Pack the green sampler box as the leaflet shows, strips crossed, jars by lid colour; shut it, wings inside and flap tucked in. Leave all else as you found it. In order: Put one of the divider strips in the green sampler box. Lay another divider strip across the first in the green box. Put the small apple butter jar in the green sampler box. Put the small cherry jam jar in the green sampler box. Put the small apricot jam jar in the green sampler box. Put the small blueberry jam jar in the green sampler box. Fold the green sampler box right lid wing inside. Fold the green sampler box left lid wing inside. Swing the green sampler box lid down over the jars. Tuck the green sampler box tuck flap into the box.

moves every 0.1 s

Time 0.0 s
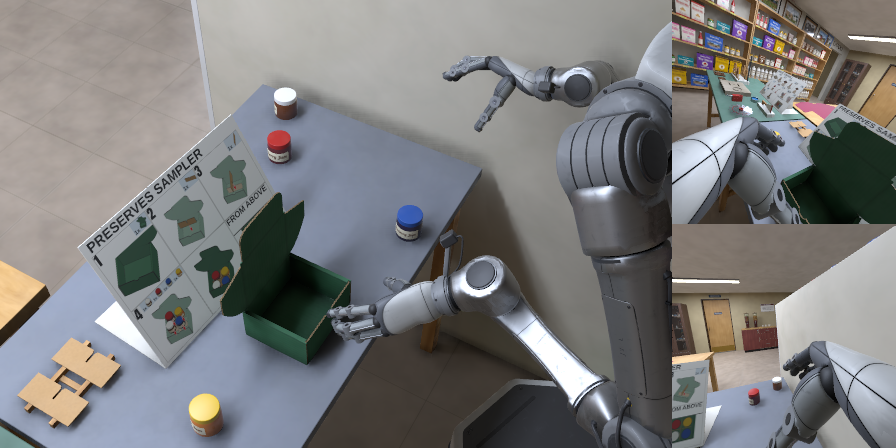C549 R562762557427568491460468586104t509490633i525612635m507613635r489613631e676769495 L510783453447561560574498567104t509510633i525388635m507387635r489387631e604748369

R501499500 L501499500
B500503500
B499511500
R500500499 B497521499
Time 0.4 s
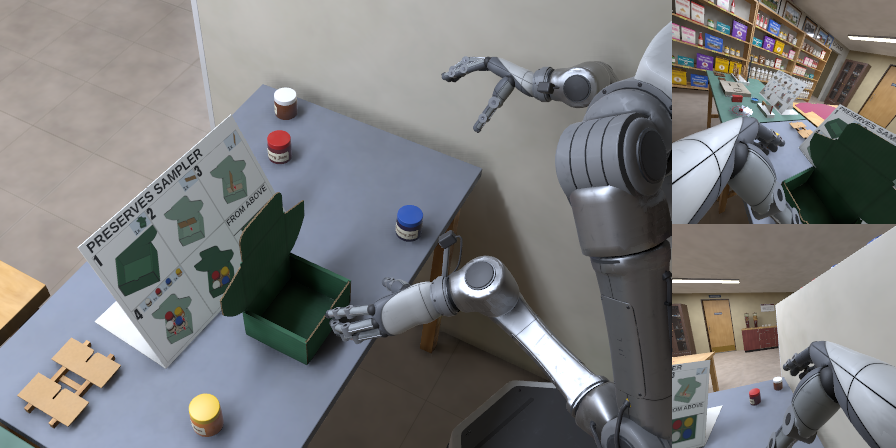C549 R561762556427568491460468586104t509490633i525612635m507613635r489613631e674769494 L509783452447561559574499567104t509510633i525388635m507387635r489387631e602748368

L498501497 B495532499
B494542499
B494550499
B493556499
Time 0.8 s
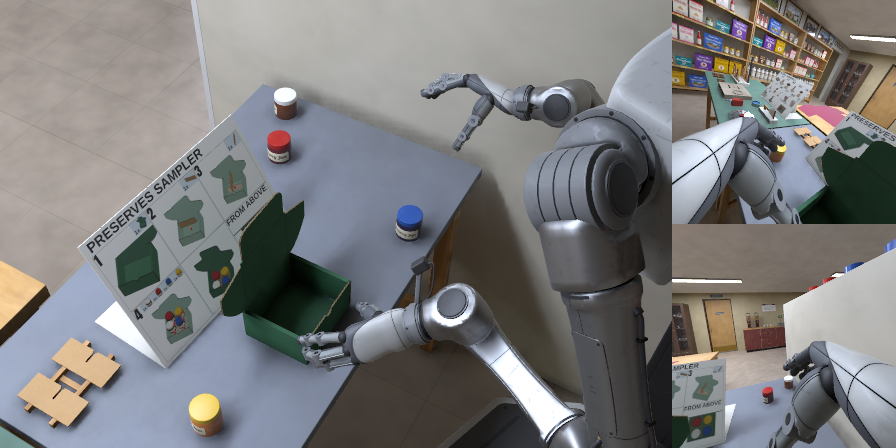C549 R548762542427568492460468586104t509490633i525612635m507613635r489613631e663769481 L496783437447561560574498567104t509510633i525388635m507387635r489387631e591748355

B492561499
B491565498
B491566498
B492565498
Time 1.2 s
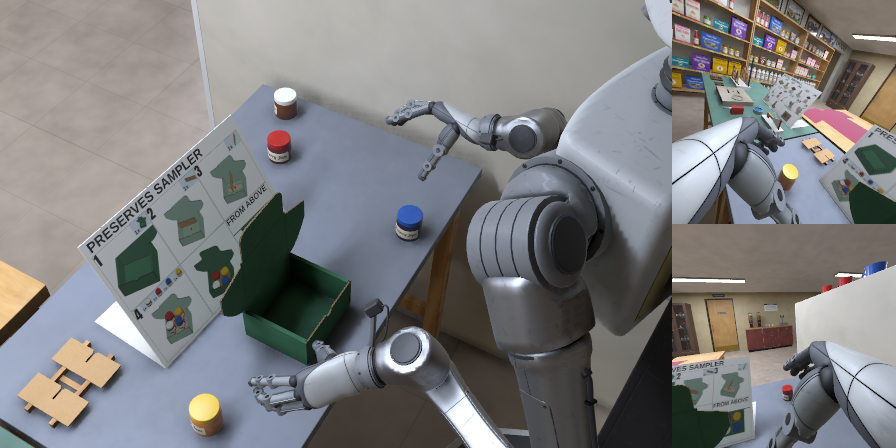C549 R530762521427568492460468586104t509490633i525612635m507613635r489613631e645769461 L477783417448561560575498567104t509510633i525388635m507387635r489387631e572748335

B492563499
B492559499
B493553499
B494545499
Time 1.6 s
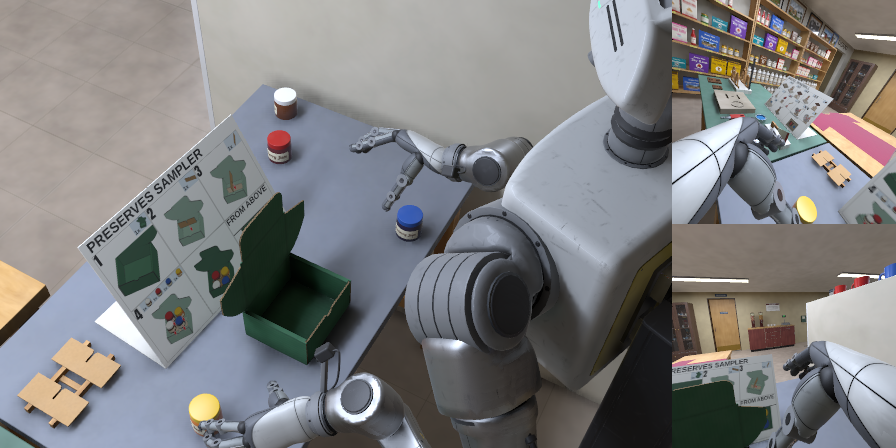C549 R513762503427568492461468586104t509490633i525612635m507613635r489613631e628769442 L460783399448561560575498566104t509510633i525388635m507387635r489387631e555748317

B495536499
B497527499
B498516500
hold
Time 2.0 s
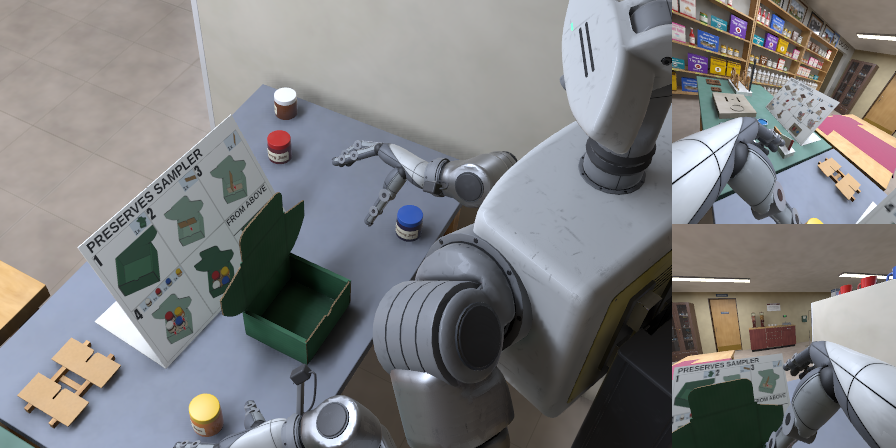C549 R507762496427568493461468586104t509490633i525612635m507613635r489613631e620769433 L454783392448561560575498566104t509510633i525388635m507387635r489387631e547748308

hold
hold
hold
hold
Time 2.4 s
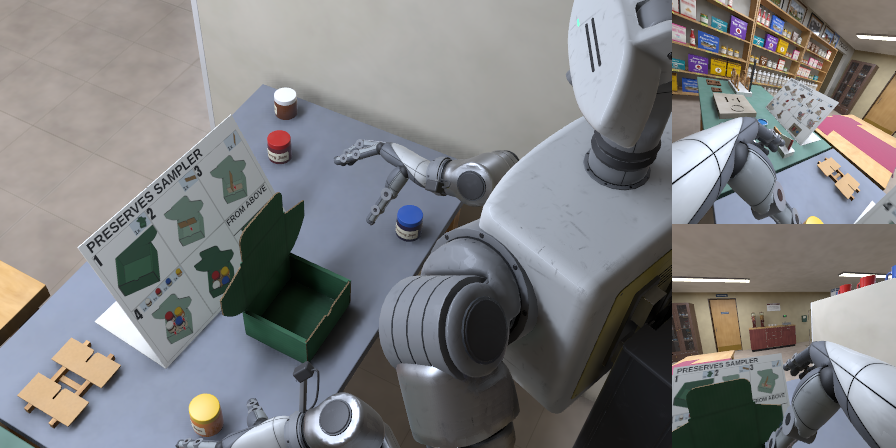C549 R508762497427568492461468586104t509490633i525612635m507613635r489613631e620769433 L455783393448561560575499566104t509510633i525388635m507387635r489387631e547748308

hold
hold
hold
hold
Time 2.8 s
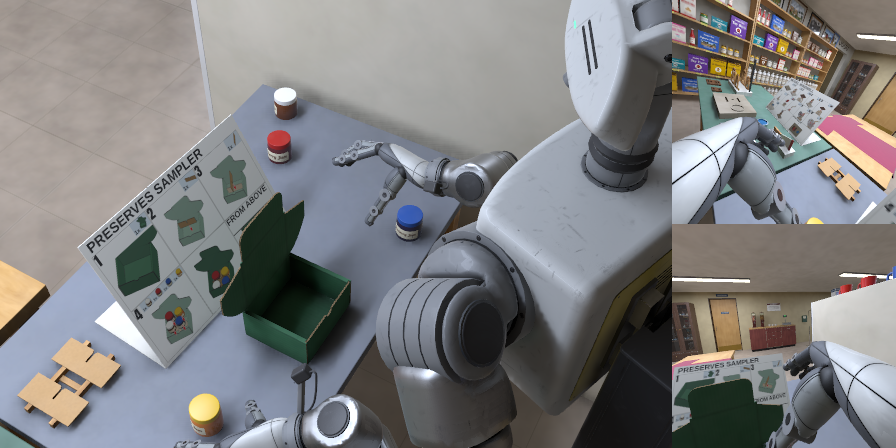C549 R507762497427568492461468586104t509490633i525612635m507613635r489613631e620769433 L454783393448561560575498566104t509510633i525388635m507387635r489387631e546748308

R501499500
R498497497499499502500
R491492491496498505500
R484487484493496508500e497501509
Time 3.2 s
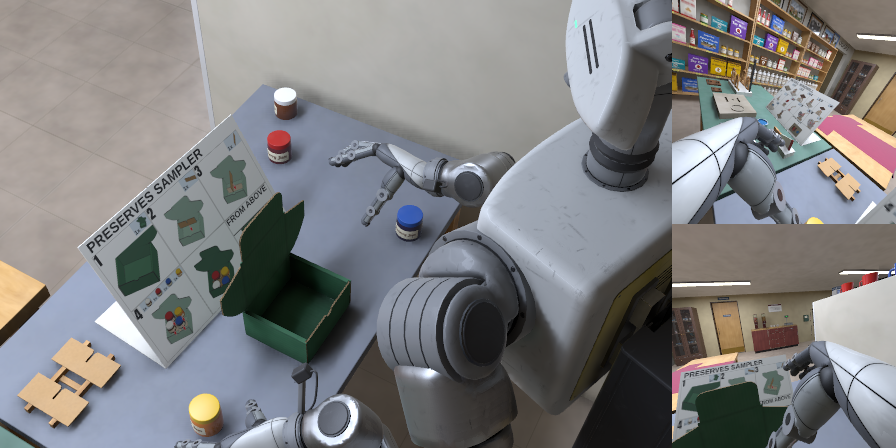C549 R505760494424564488461470587104t509490633i525612635m507613635r489613631e619770433 L454783393448561560575498566104t509510633i525388635m507387635r489387631e546748308

R476480475489493511500e497501515
R472474467485490515500e496501519
R469468458480487517500e494501522
R469464450475485518500e493501526
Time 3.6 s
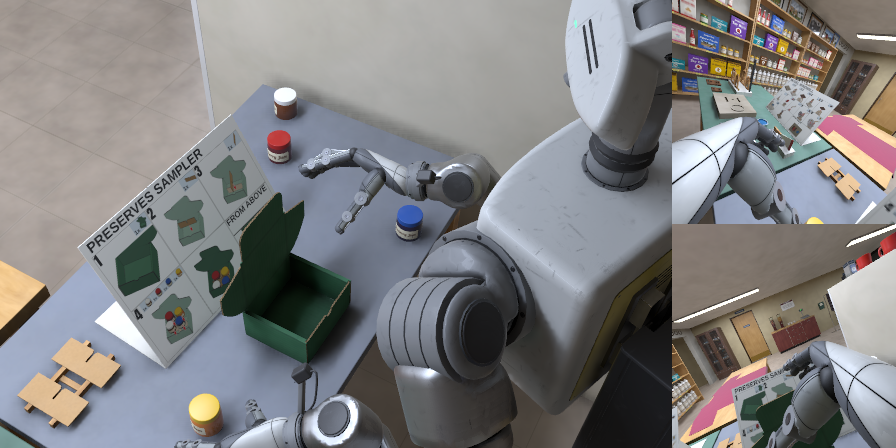C549 R492747478417542463452482586104t509490633i525612635m507613635r489613631e617770440 L454783393448561560575498566104t509510633i525388635m507387635r489387631e546748308

R471461443470482517500e492500530
R475461437464479515500e491499534
R482463435459477512500e490497538
R488467435454475506500e489495541
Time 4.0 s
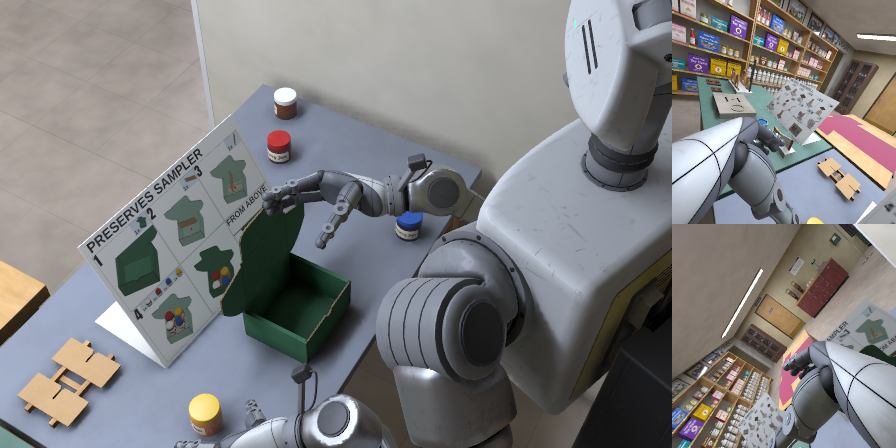C549 R483730450430496429429515569104t509490633i525612635m507613635r489613631e613770453 L454783393448561560575498566104t509510633i525388635m507387635r489387631e546748308

R493474438450473499500e487492544
R497483443448472491500e485490546
R498494451446473482500e484487547
R497503462446475474500e483484547
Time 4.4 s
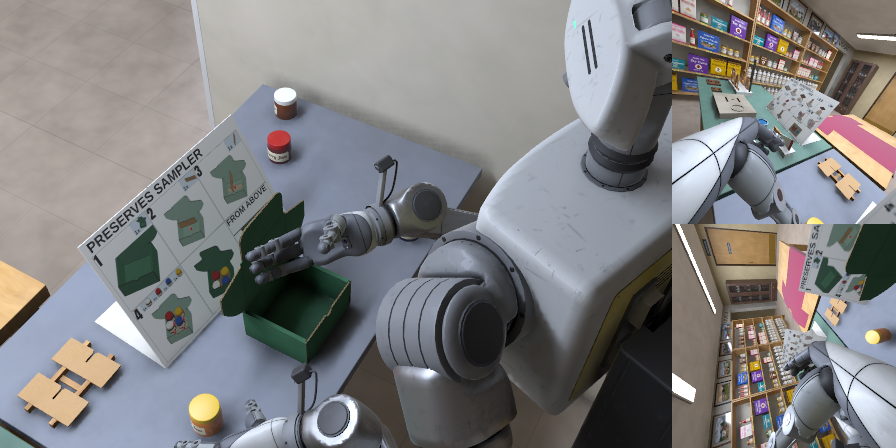C549 R482722427452449429422562508104t509490633i525612635m507613635r489613631e606766470 L454783393448561560575498566104t509510633i525388635m507387635r489387631e546748308

R494509476447479469500e482482544
R489508492448485467500e482482539
R482502507450492467500e481482533
R475495520451498470500e479483526
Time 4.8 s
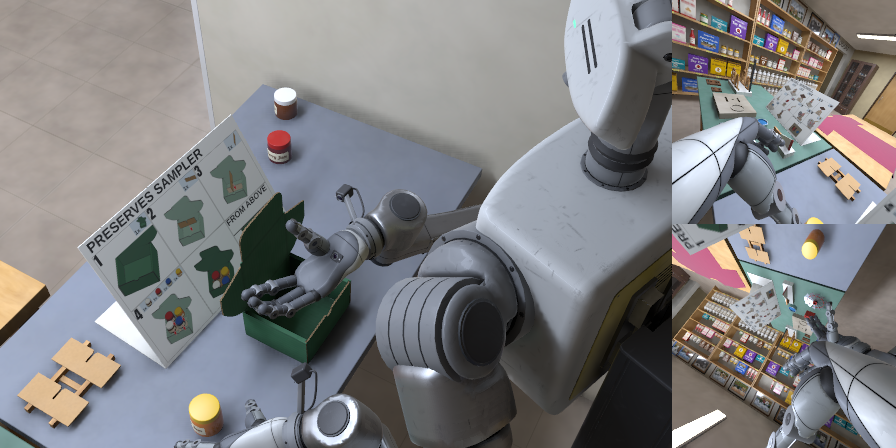C549 R475723427433434465460571442104t509490633i525612635m507613635r489613631e598759486 L454783393448561560575498566104t509510633i525388635m507387635r489387631e546748308

R470489529452502472500e479485520
R468488534453505473500e478487515
R467490535454508474500e478488511
R469497531456508474500e478489508
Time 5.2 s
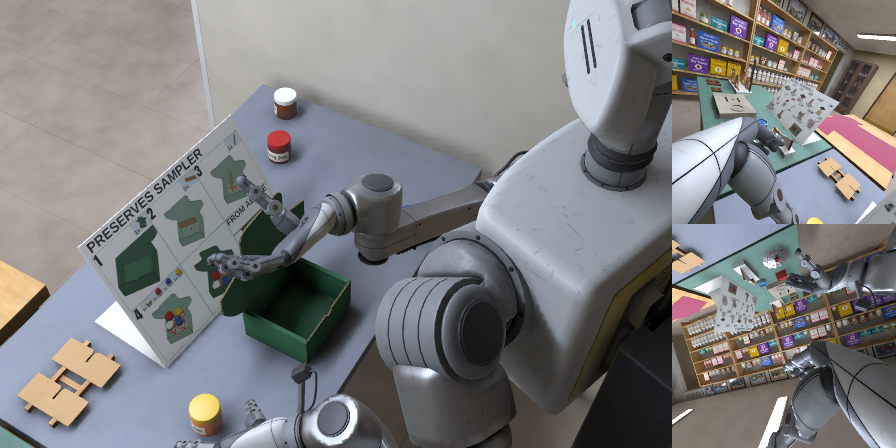C549 R459721443410458510475531408104t509490633i525612635m507613635r489613631e589753493 L454783393448561560575498566104t509510633i525388635m507387635r489387631e547748308

R473507522458507472500e479489505
R478515514460506470500e480490504
R484522504463504469500e480489504
R490527493466502468500e480489504
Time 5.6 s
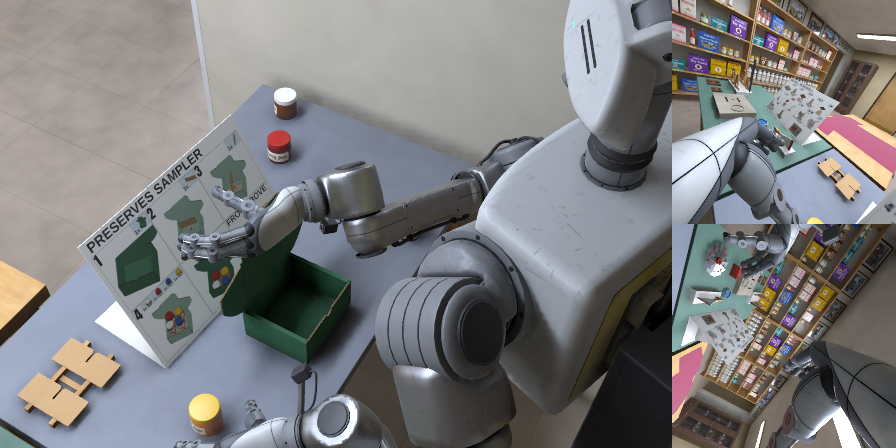C549 R449731448404513526473488405104t509490633i525612635m507613635r489613631e580748495 L454783393448561560575498566104t509510633i525388635m507387635r489387631e547748308

R496529485469501467500e481489503
R503529478473500467500e482489503
R510528474477498468500e483488504
R516526471480497469500e484489504
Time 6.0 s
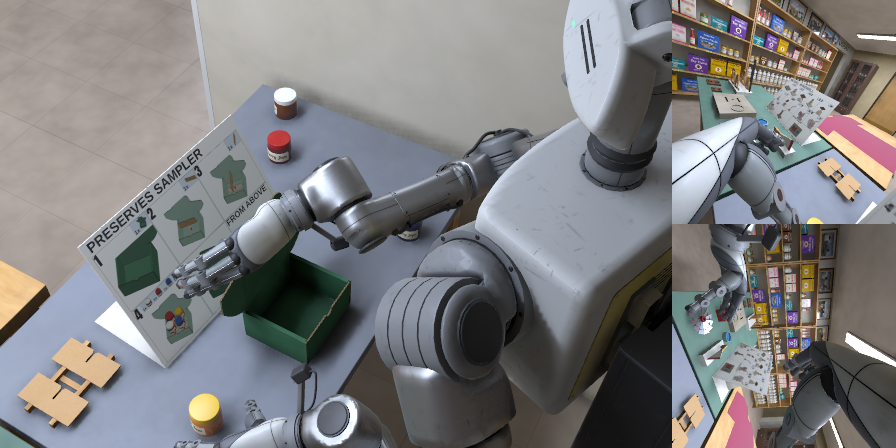C549 R452746438423562511463469413104t509490633i525612635m507613635r489613631e573744495 L454783393448561560575498566104t509510633i525388635m507387635r489387631e547748308

R520522471483497471500
R522518472486497473500
R523514473488496475500
R524511476491496478500e489492500
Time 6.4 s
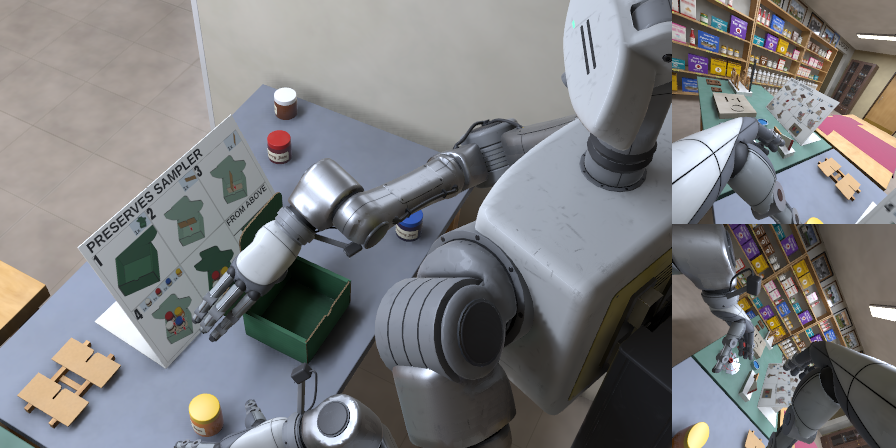C549 R462755425452588494454469417104t509490633i525612635m507613635r489613631e567740497 L454783393448561560575498566104t509510633i525388635m507387635r489387631e547748308

R523509480493497481500
R521506483495497484500
R517503487496497488500
R512502491497498492500
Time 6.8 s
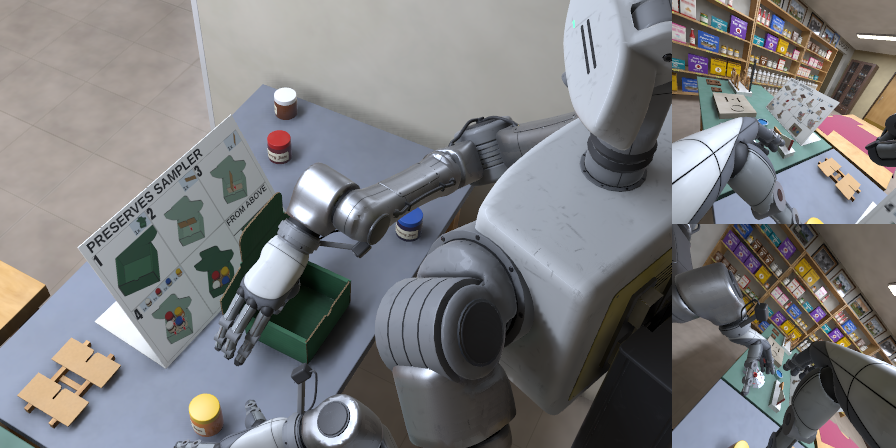C549 R470758419472595486452473417104t509490633i525612635m507613635r489613631e564738496 L454783393448561560575498566104t509510633i525388635m507387635r489387631e547748308

R508501495498499495500
hold
R502499499
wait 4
R502498500
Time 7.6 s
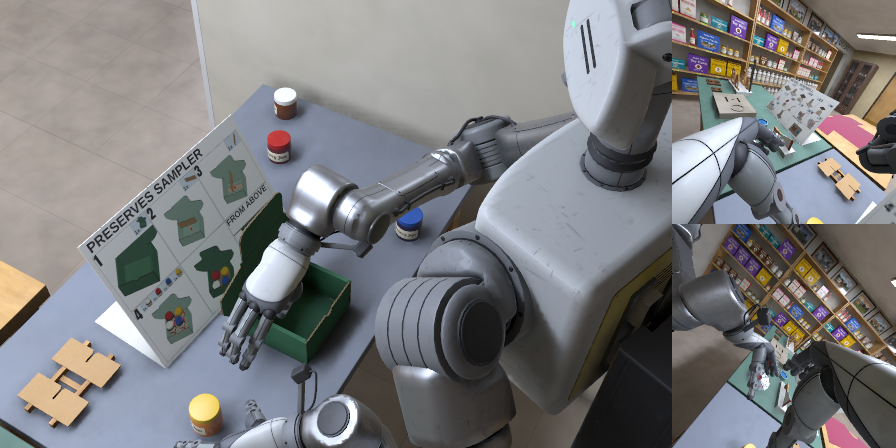C549 R472758418475596485451474417104t509490633i525612635m507613635r489613631e564738496 L454783393448561560575498566104t509510633i525388635m507387635r489387631e547748308

R503498500
hold
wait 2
L501499500
L497501501497502502500
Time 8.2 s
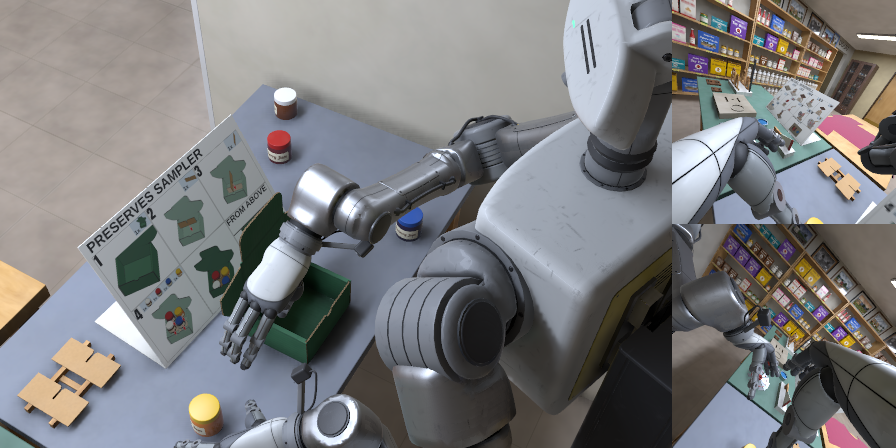C549 R472758418475596485451474417104t509490633i525612635m507613635r489613631e564738496 L454783393448561560575498566104t509510633i525388635m507387635r489387631e547748308

L488503502490504504500
L476505503482507508500
L462505503474510512500
L447503503467511515500
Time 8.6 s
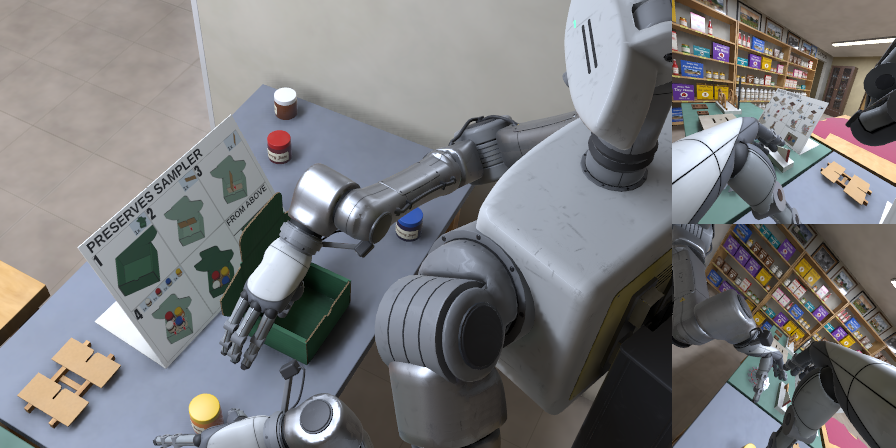C549 R472758418475596485451474417104t509490633i525612635m507613635r489613631e564738496 L444786393447569549580522556104t509510633i525388635m507387635r489387631e535751308

L439502503465510513500
L444507507471508502500e447510519
L454514513476507491500e455511526
L460516519479508486500e457511531
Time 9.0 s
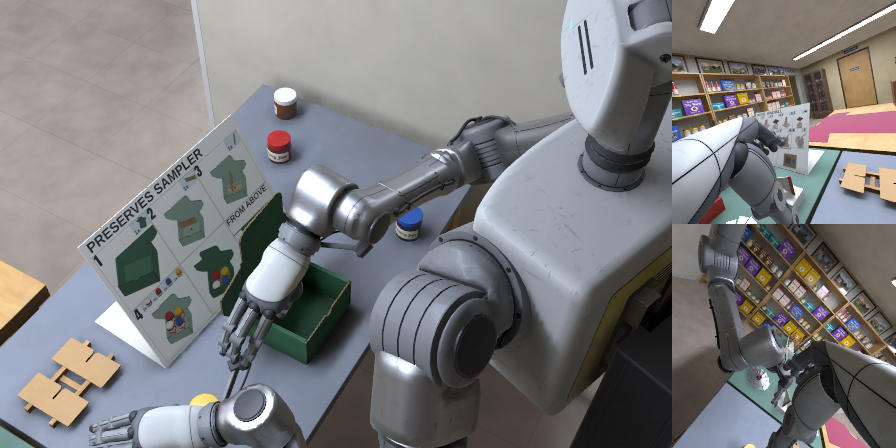C549 R472758417475596485451474417104t509490633i525612635m507613635r489613631e564738496 L420791395449583524585544529104t509510633i525388635m507387635r489387631e512755315

L462513524480511484500e456508533
L466510527482515483500e457505534
L472506532484518483500e458502534
L478501536487521484500e460500534
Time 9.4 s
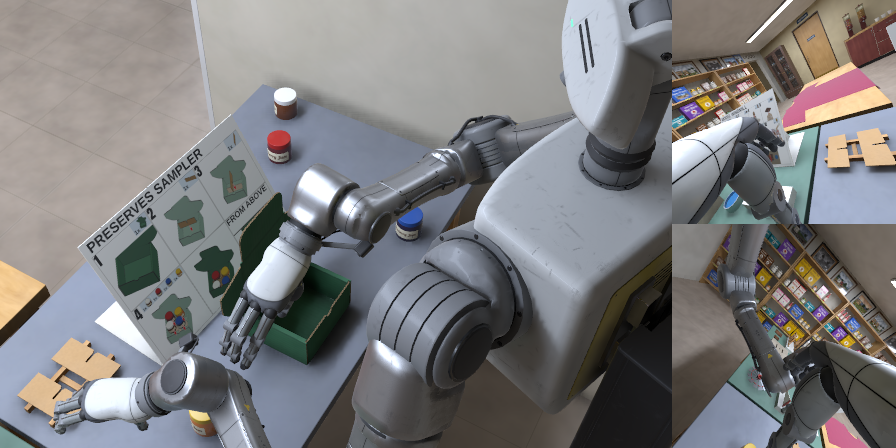C549 R472758418475596485451474417104t509490633i525612635m507613635r489613631e564738496 L405797405474596508596526500104t509510633i525388635m507387635r489387631e494757329

L482496537490523485500e463498533
L487492537493523488500e467496531
L491488533495522491500e472494527
L497488530498520492500e478494523
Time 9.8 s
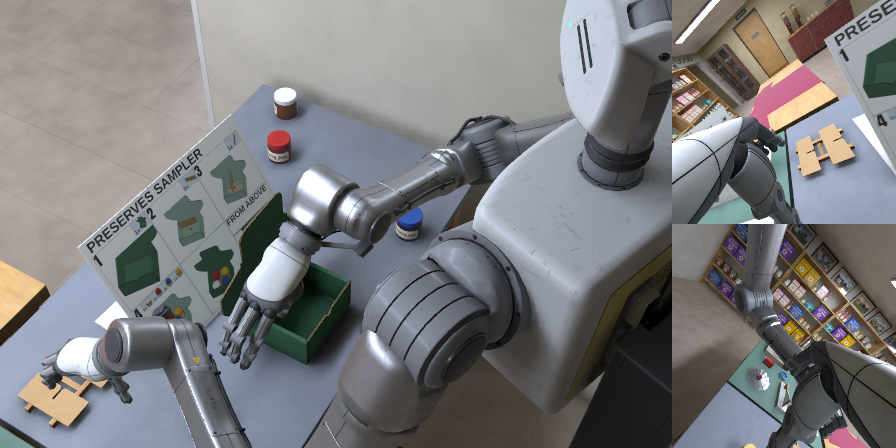C549 R472758418475596485451474417104t509490633i525612635m507613635r489613631e564738496 L399795420494600501594506466104t509510633i525388635m507387635r489387631e480756341

R502499499 L504492527501516493500e486497517
L509495521502511495500e493499512
L508497513502506497500e497500507
L505498505e499500503
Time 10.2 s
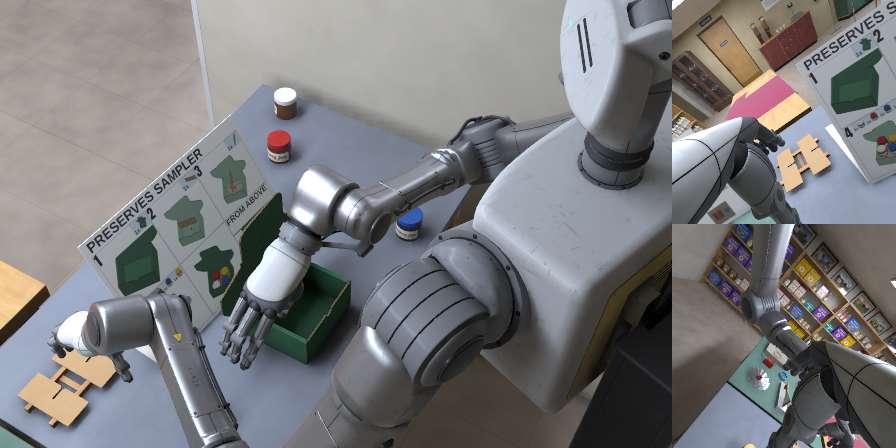C549 R472758418475596485451474417104t509490633i525612635m507613635r489613631e564738496 L401793430502600503587500450104t509510633i525388635m507387635r489387631e476755346

L503499501501501499500e499500502
hold
hold
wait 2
L502498499
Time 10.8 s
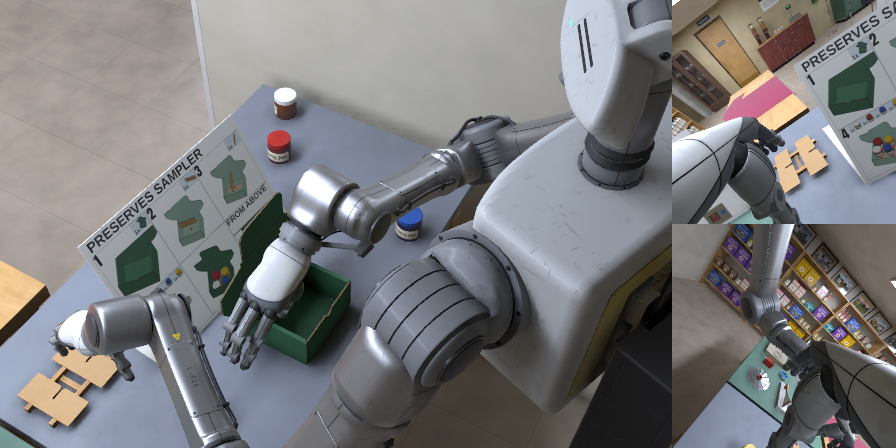C549 R472758417475596485451474417104t509490633i525612635m507613635r489613631e564738496 L401793430503600504586499450104t509510633i525388635m507387635r489387631e476755346

L502497499
hold
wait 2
Lt500501500i500499500
Lt499507498i500491496m500495498r500498499
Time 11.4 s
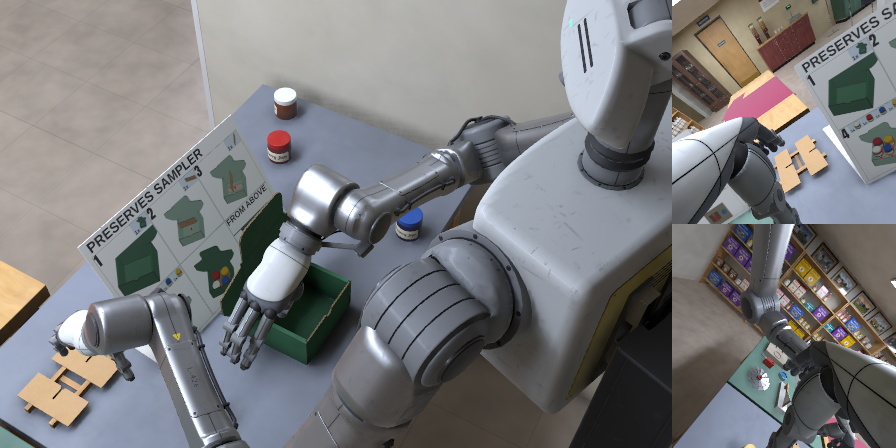C549 R472758418475596485451474417104t509490633i525612635m507613635r489613631e564738496 L401792430503600504586499450104t509510633i525387635m507387635r489387631e476755346

Lt498517492i500482490m500490493r500491495
Lt497524485i500475483m500476483r500482488
Lt498520486i500477480m500476482r500476482
Lt499512491m500486488r500484486
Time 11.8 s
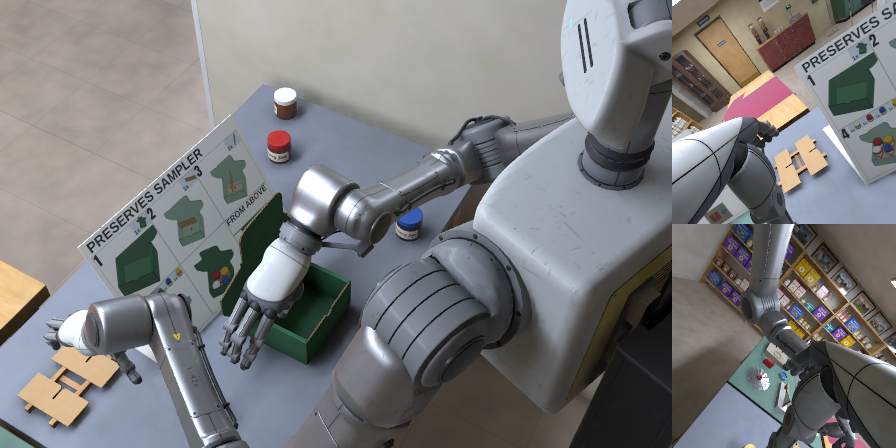C549 R472758417475596485451474417104t509490633i525612635m507613635r489613631e564738496 L401792430503600504586499450104t506534619i525364620m507365620r489368619e476755346

Lt500505495i500494492m500493493
Lr500494494
Li500499499
Lm500499499
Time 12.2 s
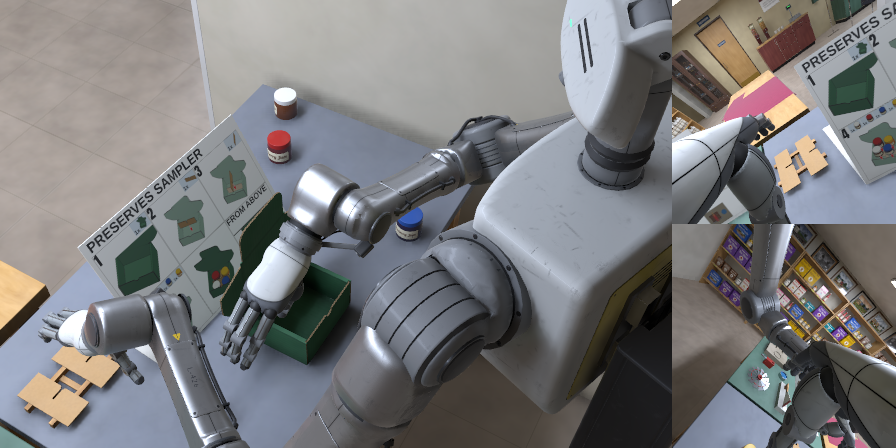C549 R472758417475596485451474417104t509490633i525612635m507613635r489613631e564738496 L401792430503600504586499450104t506539615i525358612m507358613r488357609e476755346

Rr500493501
Rr499465497
Ri501500500r499436471
Rr500443450
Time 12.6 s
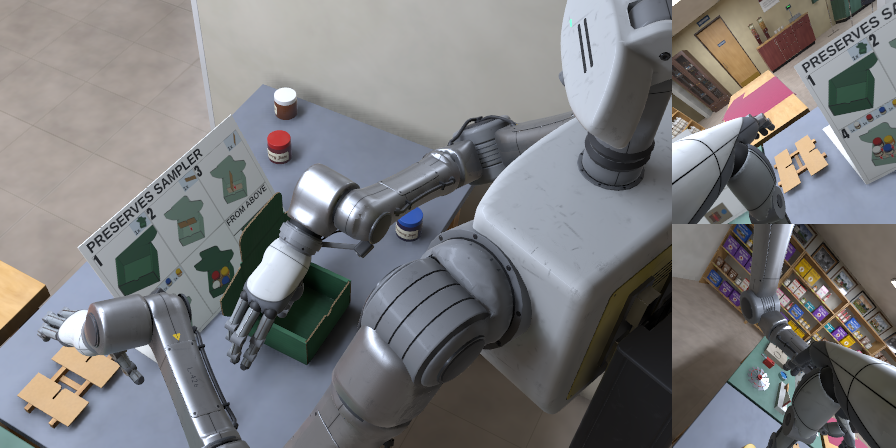C549 R472758417475596485451474417104t509490633i525612635m507613635r489571624e564738496 L401792430503600504586499450104t506538615i525358612m507357612r488356608e476755346

Rr500472448
Rr500495471
Rr501501490
Rr501501497
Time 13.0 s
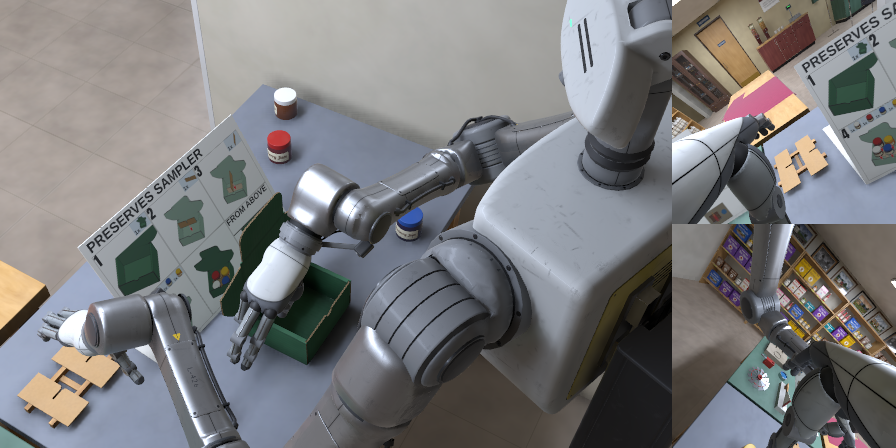C549 R472758417475596485451474417104t509490633i526612635m507613635r488543573e564738496 L401792430503600504586499450104t506538615i525358612m507357612r488356608e476755346

R503501501500503500500t501505501i500496501m500497500r501500498 L498502500t500496502i500503503m500503503r500503504
R505504503500509500500t501508501i500493501m500493500 L490510501t501493506i500506507m500507507r500507507
R507508505500514500500t502510500i500491500m500491500 L481520504t500493508i500509509m500510509r500510509
R508510506500517500500t502510500i500491499m500490500 L472528506t500496505i500508507m500511509r500508507
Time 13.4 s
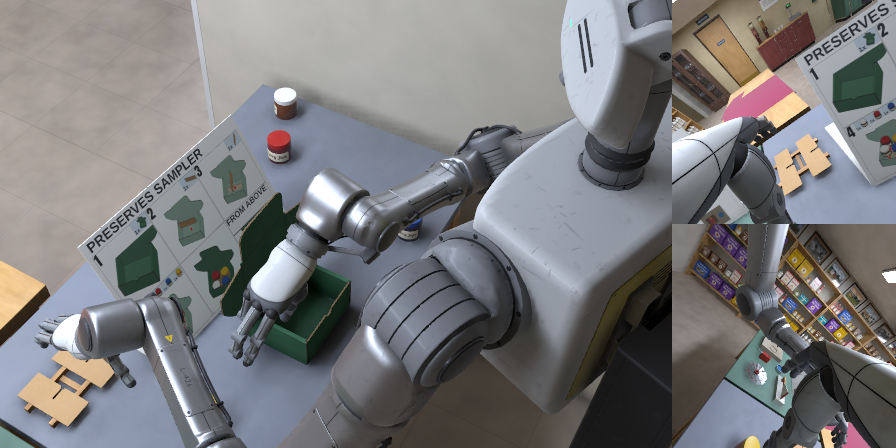C549 R473760419474596488442474423090t510498634i526604636m506606635r489543571e568743494 L397797430503600504586499450104t506532622i525364619m507364619r489363615e474754348

R508511506500519500500t502510500i500490499m500490500 L466534506500500501500t500496503i500506505m500505504r500505504
R508512506501519500500t502510500i500490500m500489500 L463537506t500496502i500503501m500500499r500505504
R508512505501519500500t502510500i500490500m500489500 L463537506t499489506i500506503m500501500
R508512506501520500500t502510500i500490500m500489500 L464535506t500499500i500502501m500502502
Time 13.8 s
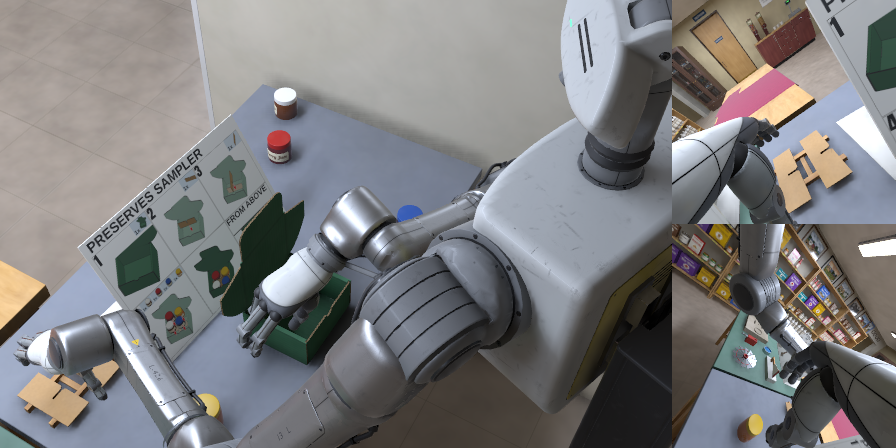C549 R476765422472596495423474442064t512511634i526591635m506592635r489543571e578754483 L381813433503600503586499449104t507525626i525371623m507369622r489370621e467752360

R508512506501520500500t502510500i500490500m500490500 L469530505t499498501i500501501m500501501
R508512506501520500500t502509500i500489500m500490500 L478522504t500502498i500503503m500505504r500504503
R508511506501518501500t501509500i500489500m500490500 L487513503t500502499i500500501m500501501r500499500
R507509504501516501500t501509500i500490500m500489500 L495505501r500499499
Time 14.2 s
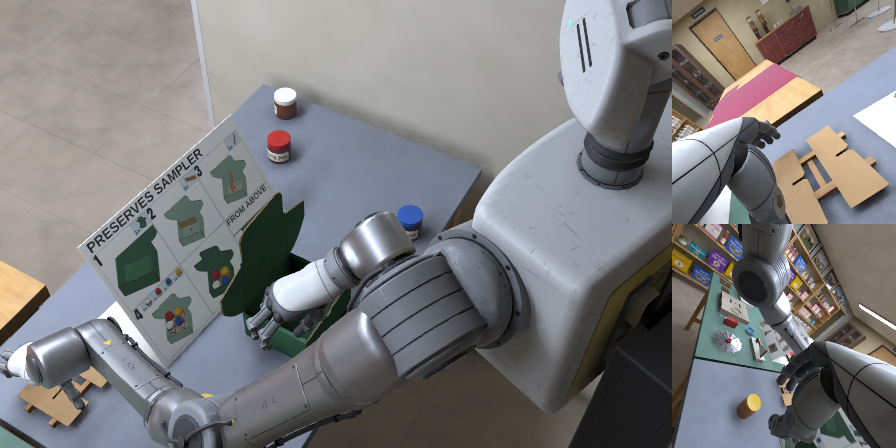C549 R478770425472596504410474465038t514523634i526577635m506579635r489543571e587762470 L370823434503600504586499449104t507525626i525374626m507373626r489373623e461747372

R505506503501511500500t501507500i500496500m500495500 L500500500i500498499
R503503501500505500500t500502500i500497500m500496500 Li500499499
R502500500500502500500t500499500i500499500m500499500
R501499501t500505499i499496499m500496499r500500499
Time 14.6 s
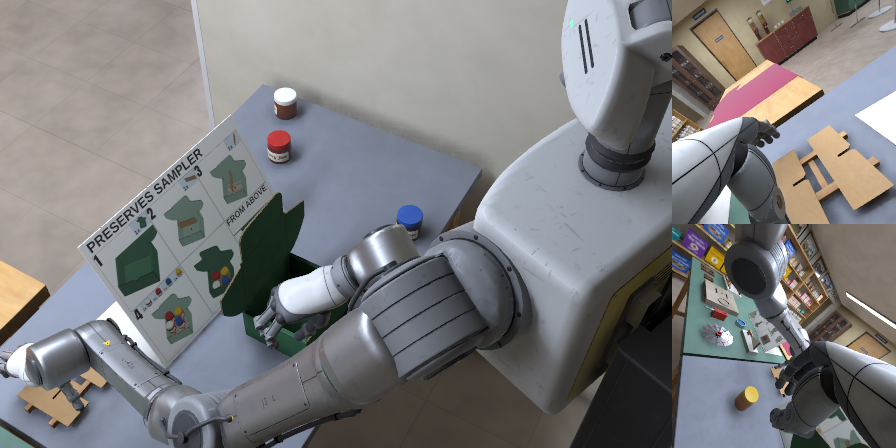C549 R479772426472596507407475475027t515528634i526571635m506572635r489543571e589764465 L370824434502600504586500450104t507527626i525372625m507371625r489371621e460747373

Rt500500501i500499500m500499500r500501500
Rt500501500m500499500r500500501
R502499499m500501500r500500501 L502499499
Rt500501500 L501506499
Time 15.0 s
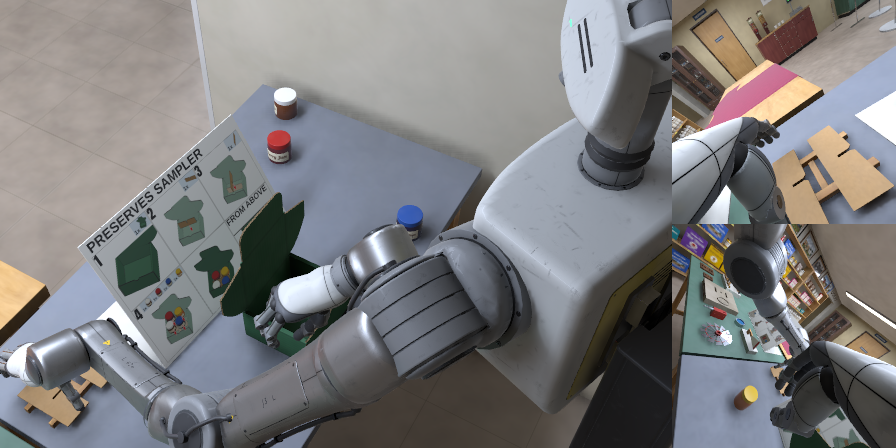C549 R479772426472596507406475475024t515530634i526570635m506570635r489543572e589764465 L370824434502600504586500450104t507527626i525372625m507371625r489371621e461747373

L500514499
L500518500
L501519499
L501517500
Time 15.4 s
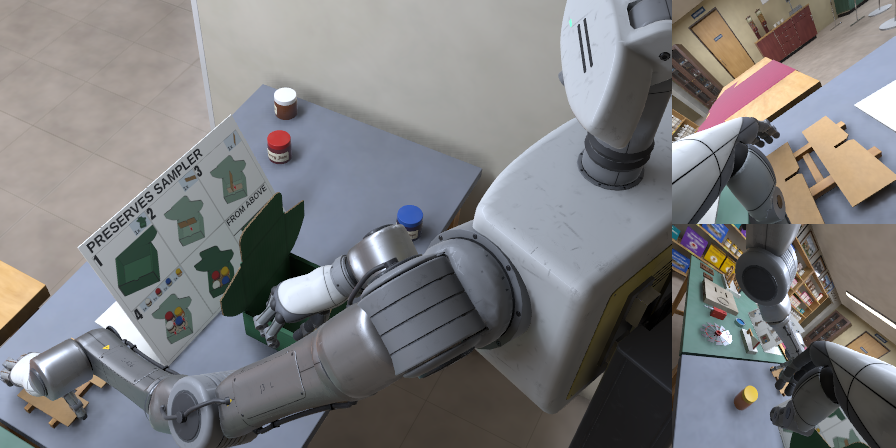C549 R479772426472596507406475475024t515531634i526570635m506571635r489543572e589764465 L370833434503600504586500450104t507527626i525372625m507371625r489371621e460746379

L502513499
L502506499
hold
hold
hold
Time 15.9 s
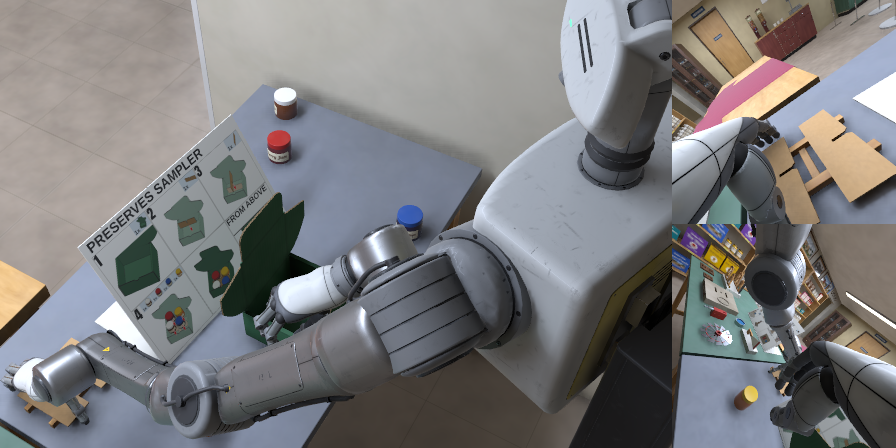C549 R479772426472596507406475475024t515531634i526570635m506571635r489543572e589764465 L369836434502600504586500450104t507527626i525372625m507371625r489371621e459744384

hold
hold
L503497500
hold
hold
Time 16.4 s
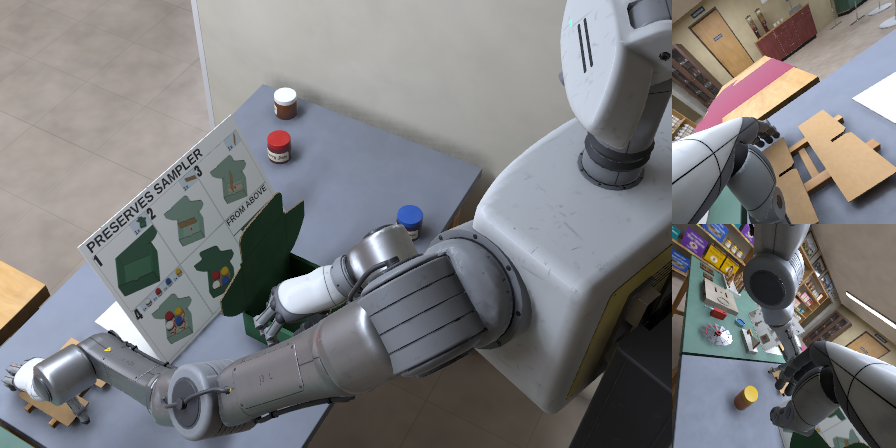C549 R479772426472596507406475475024t515531634i526570635m506571635r489543572e589764465 L370836434502600504586500450104t507527626i525372625m507371625r489371621e459745383

hold
Lt500498500i500503502m500503502r500503502
Lt501494502i500506505m500506505r500506505
Lt501491503i500509506m500509506r500509506
Lt501495501i500505503m500505503r500505503
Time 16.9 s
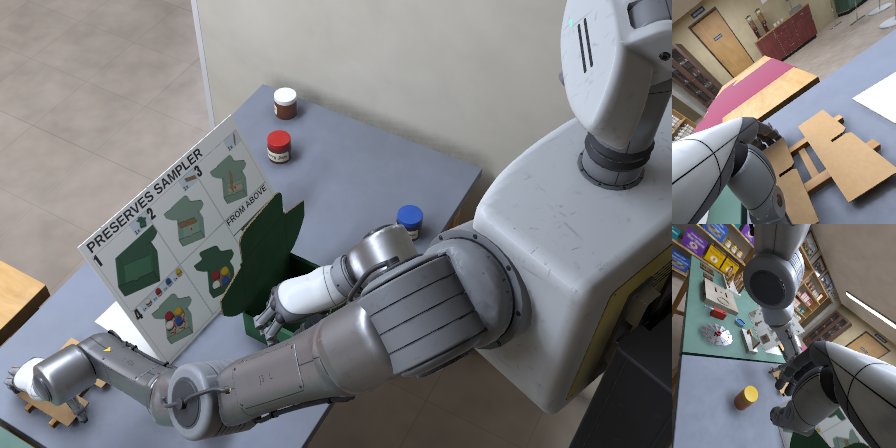C549 R479772426472596507406475475024t515531634i526570635m506571635r489543572e589764465 L370836434502600504586500450104t508520628i525379630m507379631r489379626e459745383

Lt500497501i500505503m500505503r500505503
Lt499501500i500502501m500501500r500505503
Lt499496502i500504502m500501500
Lt499489503i500506501m500502499
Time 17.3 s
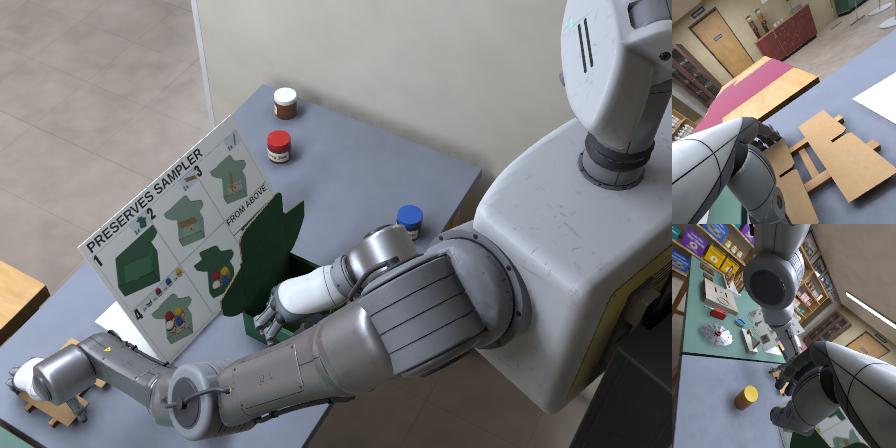C549 R479772426472596507406475475024t515531634i526570635m506571635r489543572e589764465 L370835434502600504586500450104t508520628i525381631m506381631r489382629e459745383

L502494500t499487503m500503500r500501500
L502483500t500485503i500509503m500505502r500502501
L505473499501501499500t499488503
L514467498503502496500t499490502i499511504m500506502r500505501
